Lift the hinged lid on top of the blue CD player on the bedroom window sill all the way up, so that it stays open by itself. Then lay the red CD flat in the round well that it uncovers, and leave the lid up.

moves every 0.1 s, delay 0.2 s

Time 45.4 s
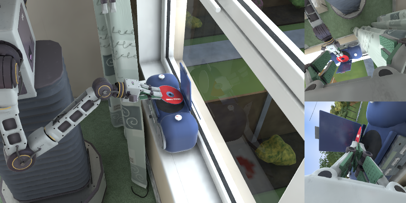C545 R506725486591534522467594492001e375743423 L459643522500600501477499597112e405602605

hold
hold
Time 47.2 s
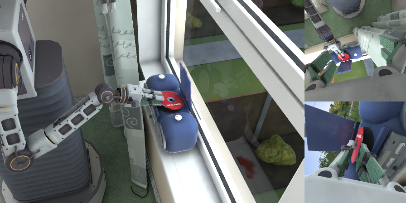C545 R507732486591535523466594491024e373743422 L459643522500600501477499597112e405602605

R494497499
R490495498
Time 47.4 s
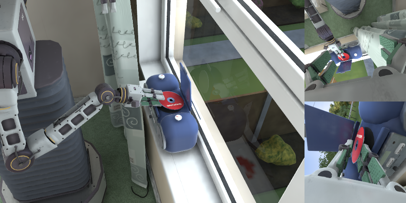C545 R507732486591535523466594491024e373743422 L459643522500600501477499597112e405602605

R489495498
R489495498
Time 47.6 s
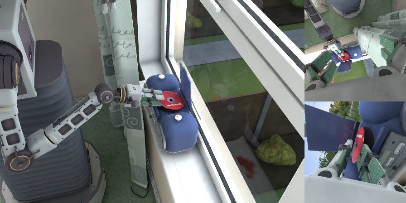C545 R506732486591535523466594491024e373743422 L459643522500600501477499597112e405602605

R493496499
hold
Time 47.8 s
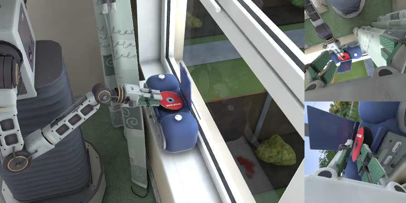C545 R504731485591535523466594491024e371742421 L459643522500600501477499597112e405602605

hold
hold
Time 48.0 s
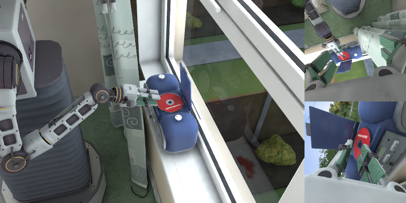C545 R502730485591535523466594491024e370742421 L459643522500600501477499597112e405602605

hold
R493490498500500500506e497500502
R487481497500500500523
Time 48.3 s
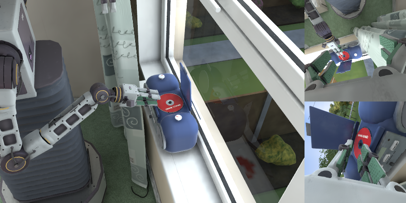C545 R502730485591535523466594491024e370742421 L459643522500600501477499597112e405603605

R484477497500500499500
R483478497501500498531
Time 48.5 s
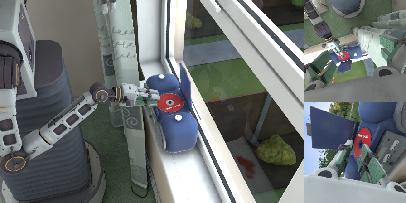C545 R502729485591535523466594491025e369742421 L459643522500600501477499597112e405602605

R485482496
R487487497500500499525
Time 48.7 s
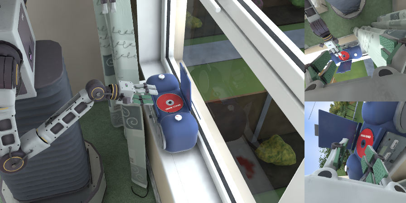C545 R498724484591534523467594491047e367742420 L459643522500600501477499597112e405602605

R490490498
R492492499500500499500
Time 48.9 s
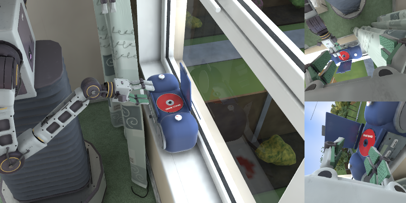C545 R495720483591533524468594492068e365741419 L459643522500600501477499597112e405602605

hold
R498497500
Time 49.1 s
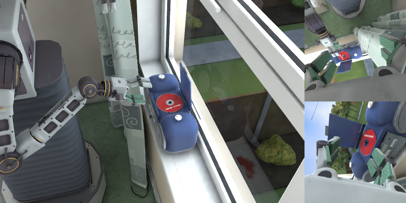C545 R493718483592533523468594492081e364741418 L459643522500600501477499597112e405602605

hold
hold
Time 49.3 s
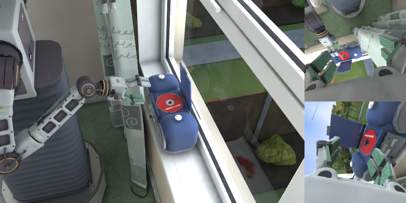C545 R492717482592532523469595492081e363741418 L459643522500600501477499597112e405602605

R499499500
hold
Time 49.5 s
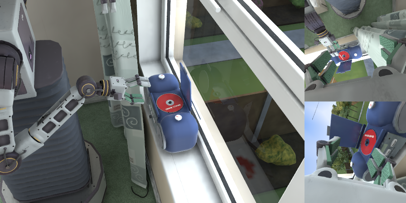C545 R492717482592532523469595492081e363741418 L459643522500600501477499597112e405602605

hold
hold
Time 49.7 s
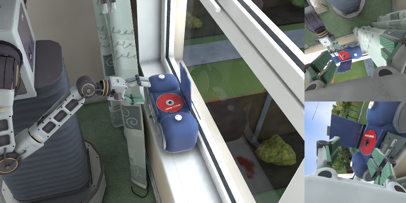C545 R492717482592532524469595492081e363741418 L459643522500600501477499597112e405602605

hold
hold
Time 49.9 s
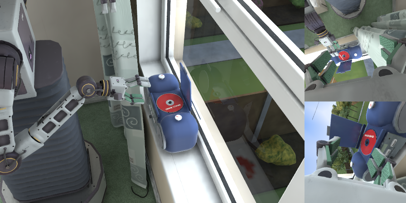C545 R492717482592532523469595492081e363741418 L459643522500600501477499597112e405602605

hold
hold
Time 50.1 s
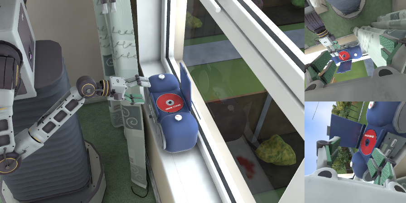C545 R492717482592532523469595492081e363741418 L459643522500600501477499597112e405602605

done
